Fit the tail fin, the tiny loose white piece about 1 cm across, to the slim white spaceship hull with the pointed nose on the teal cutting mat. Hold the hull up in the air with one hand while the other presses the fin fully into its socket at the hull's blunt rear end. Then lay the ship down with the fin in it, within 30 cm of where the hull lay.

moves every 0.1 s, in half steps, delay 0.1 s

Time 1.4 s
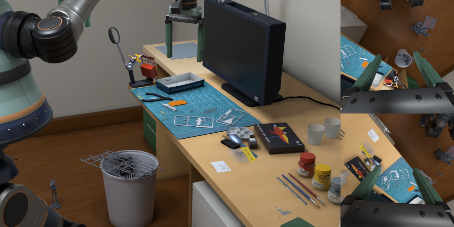C524 R509625627499600500409499541080e446577661 L424618692499600500408499540080e353569699

hold
R500504500 L500504500
R500516500e500516500 L500516500e500516500
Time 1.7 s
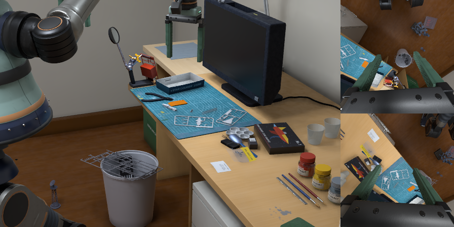C524 R509625627500600500409499541080e446577661 L424618692500600500408499540080e353569699

R500530500e500532500 L500530500e500532500
R500542500e500542500 L500544500e500542500
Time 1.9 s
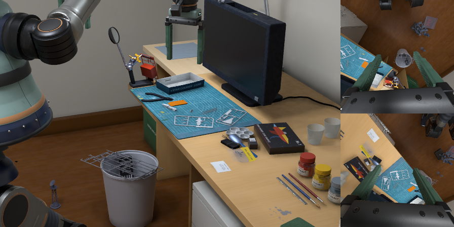C524 R509627627500600500409499541080e447578661 L424620692500600500408499540080e353570699

R500552500e500546502 L500552500e500546502
R500552500e500546502 L500550500e500546502
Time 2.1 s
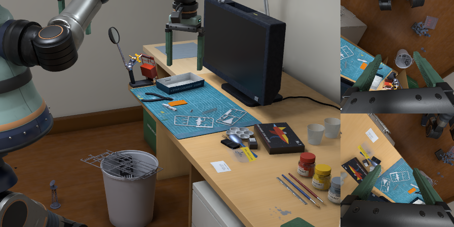C524 R509632627500600500409499541080e447583661 L424625692500600500408499540080e353575699

R500544500e500542500 L500542502e500542500
R500540500e500542500 L500542500e500542500
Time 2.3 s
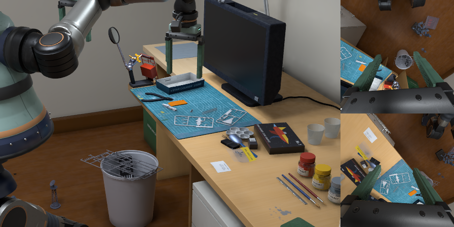C524 R509638627499600500409499541080e447588661 L424631692499600500408499540080e353580700

R500540500e500542500 L500540500e500542500
R500542500e500542500 L500542500e500542500
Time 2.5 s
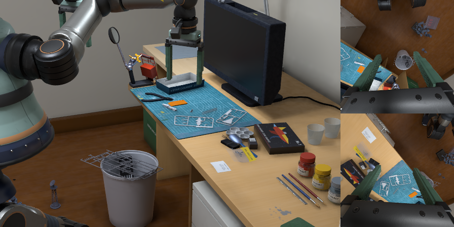C524 R509644627499600500409499541080e447595661 L424637692499600500408499540080e353587700

R500540500e500540500 L500538500e500540500
R500538500e500540500 L500540500e500540500
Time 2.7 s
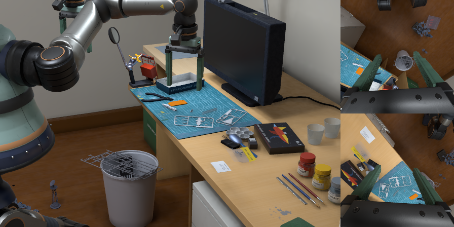C524 R509648627499600500409499541080e446599661 L424641692499600500408499540080e353591700

R500538500e500540500 L500538500e500538500
R500532500e500536498 L500532500e500536498
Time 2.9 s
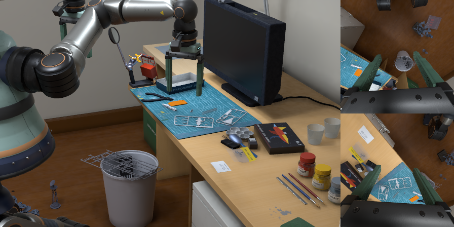C524 R509651627500600500409499541080e446601661 L424644692500600500408499540080e353594700

R500520500e500524498 L500518500e500526496
R500506500
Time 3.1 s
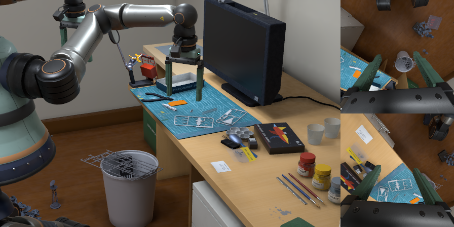C524 R509654627499600500409499541080e446605661 L424647692499600500408499540080e353598700

hold
hold
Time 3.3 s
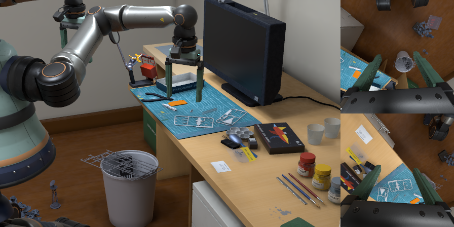C524 R509655627500600500409499541080e446607661 L424647692500600500408499540080e353599699

hold
hold
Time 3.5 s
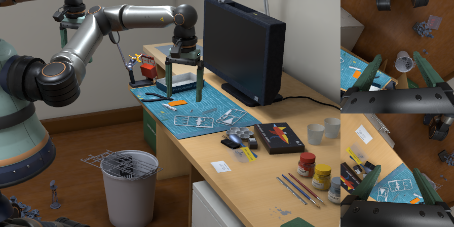C524 R509655627500600500409499541080e446606661 L424647692500600500408499540080e353599699

R499506512500494500460 L506506502492488502460
R497510524502488500460 L516512503482474505460
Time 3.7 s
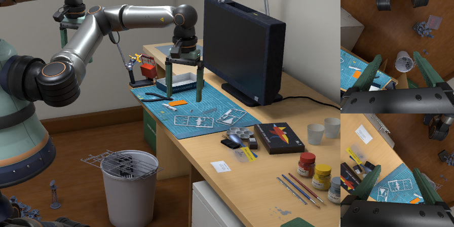C524 R509655628500600500409499541080e446607661 L424648692499600500408500539080e353599699

R496514540502482498460 L526520505471458508460
R495518548504476498462 L534524506463448508460
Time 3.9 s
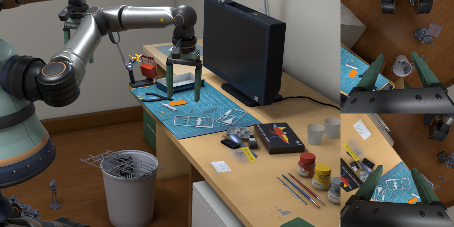C524 R508656631500600501407499536067e445607661 L426649693498600491404500527065e355601699

R495518552504474498500 L538524508462444504466
R495520552504474500500 L540522508462444500500
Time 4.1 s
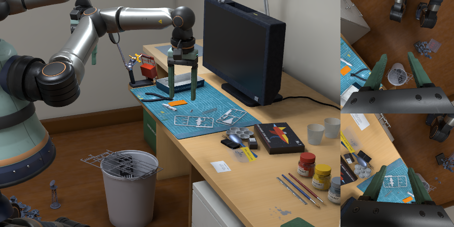C524 R508659638500600503403500524044e441609663 L431652694499596472400500502043e361608698

R495518554504474500500 L542520508462444496500
R495520556504474500500 L543520510462444492500
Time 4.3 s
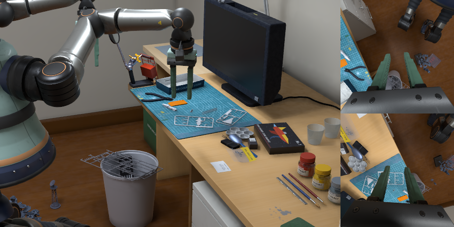C524 R507660642500600504401499517033e440609663 L434654694505593463401500486029e362610698

R493520554504474498500 L541518510465446486500e474536529
R493520554504474498500 L543518512467446484500
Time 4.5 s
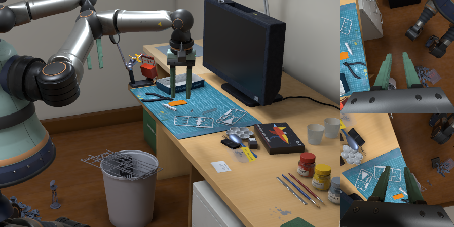C524 R507662648500600505400499507033e439611664 L439656695517586452406500466027e362615700

R493518554504474500500 L541518512469448482500
R495518554504474500500 L543516512471450478500
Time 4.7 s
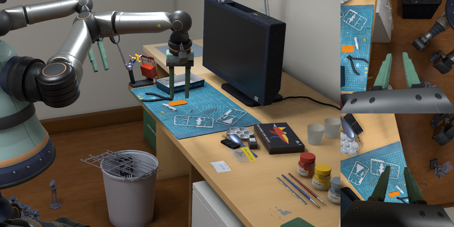C524 R506664654500600506400500497033e437612665 L444658697532579447415500448027e358619703

R493518552504476500500e494500502 L541514516473452476500
R495518552504474500500 L539514516477452475500
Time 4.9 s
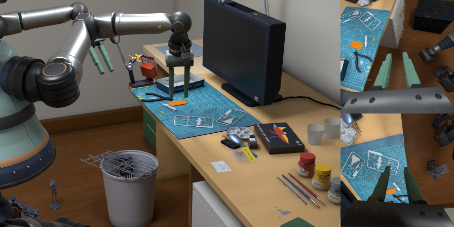C524 R505666660499600508401500488033e436613665 L448660698548570447426500433027e353624707

R495520554504474500500 L539514518480452473500
R493520554504474502500 L539512520482454471500
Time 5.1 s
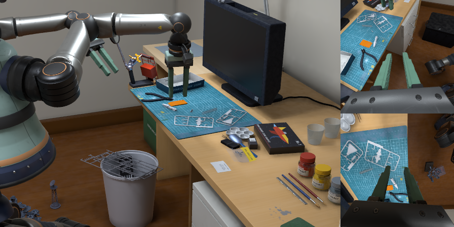C524 R505669667497600509403500475033e435614665 L454662701567558453443500418027e343632711

R493518554506474502500 L539510522484454471500
R493518552506476500500 L537510520488454471500e464530506
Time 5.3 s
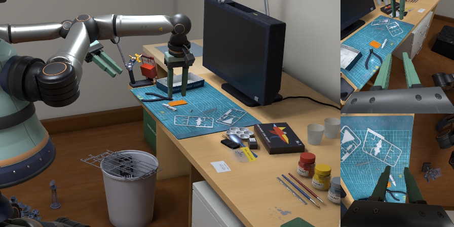C524 R504670671496599510405499468033e435614666 L457663702577550459453500412027e341635712

R493520552504474500500 L537512522490452469500e474516505
R493520552504474502500 L535512524494454468500e490496503
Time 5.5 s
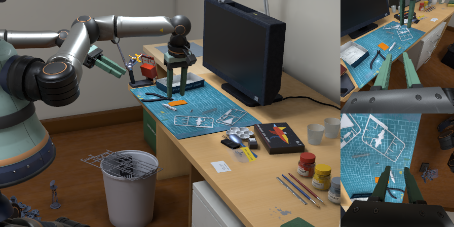C524 R503672677495599511408500460033e435615666 L461664704587540472470500405027e337638713

R495520552504474502500 L533510524494456468500
R495518554504474502500 L531506524496456468500e536452494
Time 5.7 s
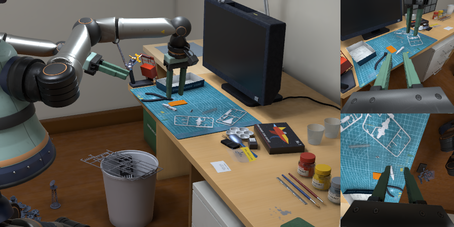C524 R503675683492599512413499451033e436617666 L465666707595528487486500401027e336638713

R493518552504476502500 L529508526500456468500e557458487
R493518550504476502500 L524512531504454470500e559494481
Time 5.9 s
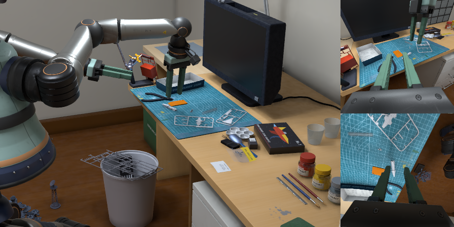C524 R502676689491599512418499442033e437618666 L468667709599517501502500400027e339633713

R494516542504480500500 L518512527505462476500e551518481
R496510530502486500500 L513508519503472484500e537526484
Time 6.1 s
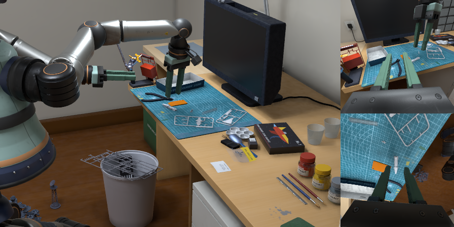C524 R501678694489599512424499435033e439619666 L471668712598506517518500402027e346632711

R497504514502492500500 L508500508503486490500
R500504504
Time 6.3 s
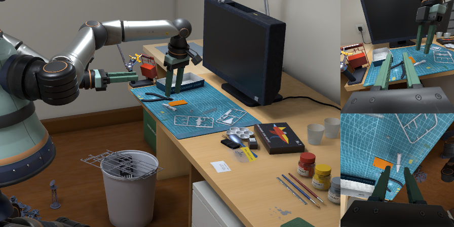C524 R501679696488599512427500432033e440619666 L472669714597500526526500403027e350636709

L500496502500498500500
hold
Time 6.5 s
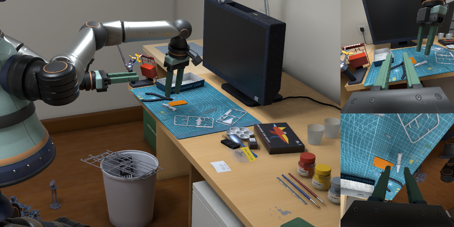C524 R501679697488598513427500431033e440619666 L472668714596500526526500404027e350636709

L500500498
R500502500500500500488
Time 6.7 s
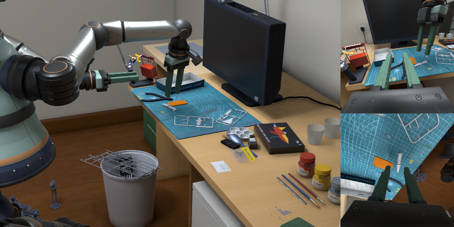C524 R501679697488598513427500431033e440619666 L472668714596500527527500404027e350636708

R498512498
R496526496
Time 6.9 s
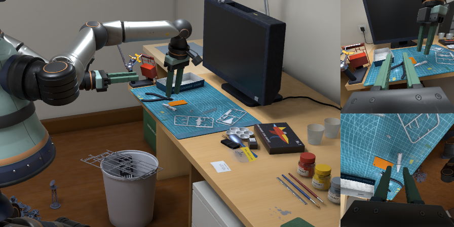C524 R501680696488598513427500431021e440620666 L472668714596500527527500404027e350636708

R496538496
R496544496
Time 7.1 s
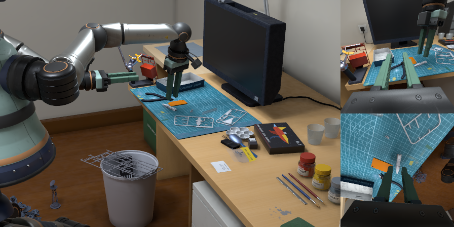C524 R501683696488598513427500431021e440621666 L472668714596500527527500404027e350636708

R496538498500502502500
R496528500
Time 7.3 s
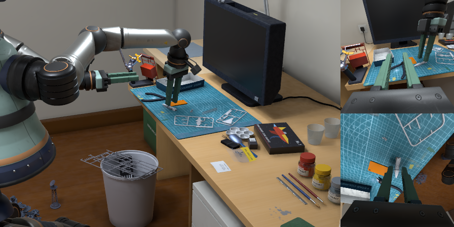C524 R500689696488598513427500432021e439624667 L472668714596500527527500404027e350636708

R498520500
R498512502
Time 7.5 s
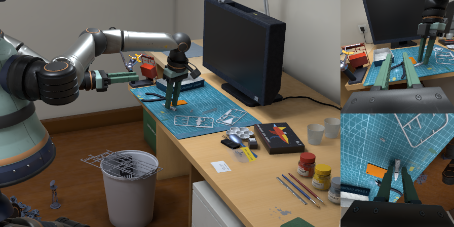C524 R500691696487598513427499432021e439625667 L472668714596500527527500404027e350636708

hold
hold
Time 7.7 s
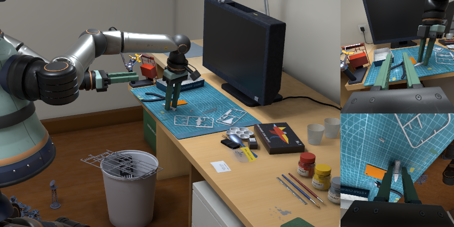C524 R500692696487598513427499432021e439626667 L472668714596500527527500404027e350636708

R500500500
hold
R500500500500500500485
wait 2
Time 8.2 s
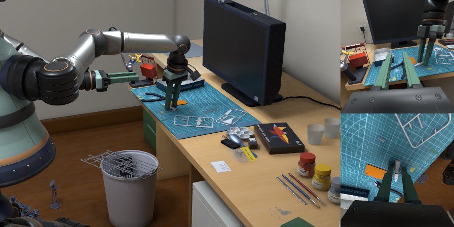C524 R500692696487598513427499432021e439626667 L472668714596500527527500404027e350636708

hold
R500498500
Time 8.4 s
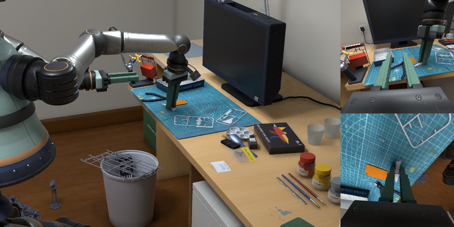C524 R500692696487598513427499432010e439626667 L472668714596500527527500404027e350636708

R500484500 L504500502
R500468502500504500496 L508500502
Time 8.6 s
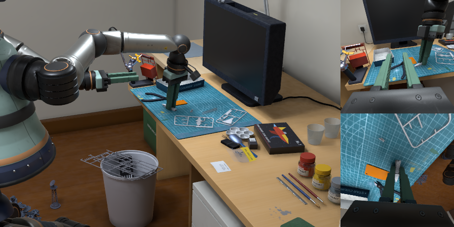C524 R500692696487598513427499432010e439626667 L472668714596500527527500404027e350636708

R497454514500528500500 L512500503
R497450524500554500500 L514500505
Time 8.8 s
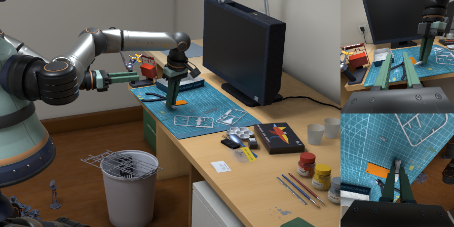C524 R500688696488598513426499433010e439624667 L473668714596500527527500404027e351636708

R496456534500574500500e478474499 L516502505
R496468538500584500500 L516502505
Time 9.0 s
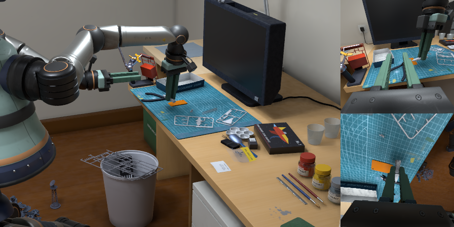C524 R499683699490598515415499448010e437622667 L474668714596500527527500404027e352636708

R496476538500586500500 L516500505
R498478536500588500500 L516498505
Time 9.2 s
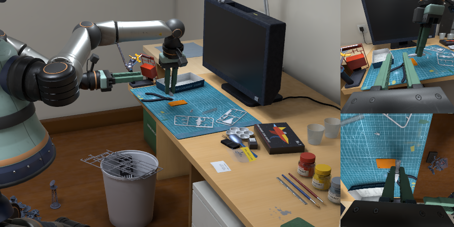C524 R499679703495598517403499477010e435620667 L476669715596500527527500404027e353637707

R496478538500588500500 L516500503
R496478536500586500500e488484497 L516500505
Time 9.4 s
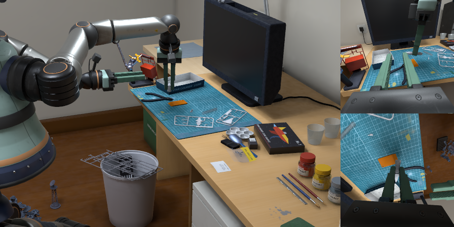C524 R499676707503598517401500517010e432620667 L478668715596500527527500404027e355638706

R496478536502588500500e496480498 L516500507
R496476536502588500500e504492498 L516500503
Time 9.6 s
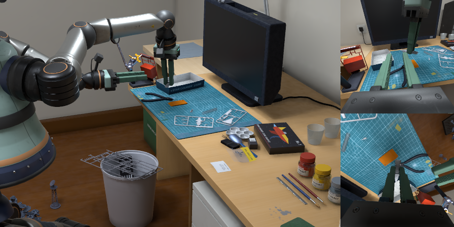C524 R498674710507599516409500540010e431619667 L479668716596500527527500404027e356638706

R494478536500590500500e516504501 L516502505
R494478532500586502500e526504497 L516502505
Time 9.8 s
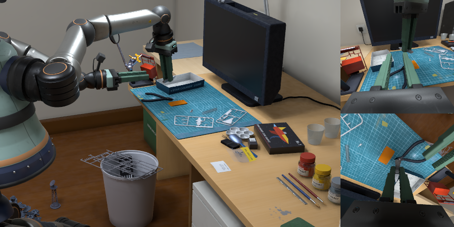C524 R498671715513598512432500573010e432618667 L482668716596500527527500404027e358639704

R495484526502572502500e530502498 L514500503
R497488518502552500500 L510500503
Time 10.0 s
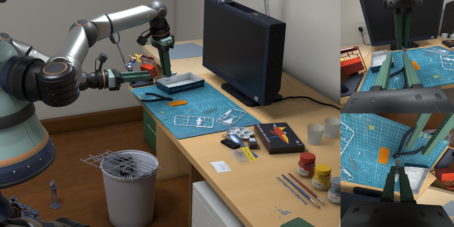C524 R497669719516599507457500590010e436618666 L483668717596500527527500404027e359640703

R499494510500528500500
hold
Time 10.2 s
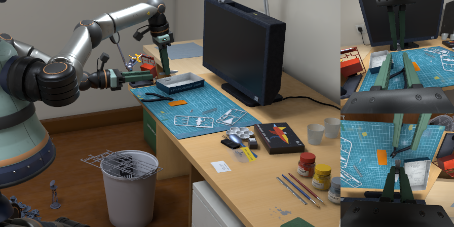C524 R497668720517598505469500595010e437618666 L484668717596500527527500404027e360640703

hold
hold
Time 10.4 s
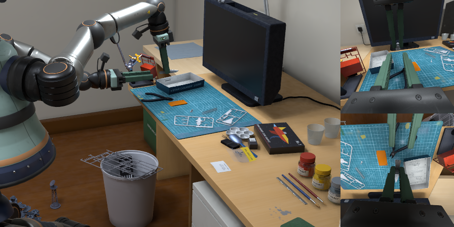C524 R497668720517599504473500596010e438619666 L484668717596500527527500404027e360640703

L508500500
L518500503
